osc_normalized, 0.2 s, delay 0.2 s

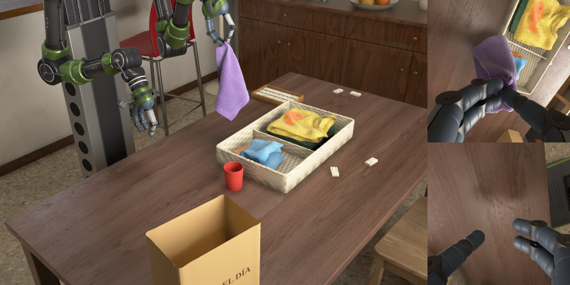R 382 -219 153, 0 0 -100, -96 27 0, 33, tips 0 -25 146, 12 25 146, -12 24 146. L 501 72 386, 28 -3 -96, 94 22 27, 0, tips 0 11 145, 12 -4 146, -12 -4 146. Base. Camera 1334 -1145 864, -51 69 -51, 82 57 -4

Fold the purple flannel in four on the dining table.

[-0.005, -0.011, -0.002, 0.001, 0.002, -0.014, 0.48, 0.000, 0.000, 0.000, 0.000, 0.000, 0.000, 0.000, 0.000, 0.000, 0.002, -0.186, -0.030, 0.004, 0.021, -0.033, 1.00, 0.000, 0.000, 0.000, 0.000, 0.000, 0.000, 0.000, 0.000, 0.000, 0.000, 0.000, 0.000]
